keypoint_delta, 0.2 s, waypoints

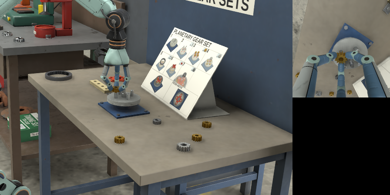R -87 524 1686, 0 100 0, 87 0 50, 26, tips 0 -21 146, 18 10 146, -18 10 146. Base. Camera 619, 2 32 95, 100 -5 0

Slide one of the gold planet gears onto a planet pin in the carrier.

R500508500513500507487500493t500510496i486493493m514493493
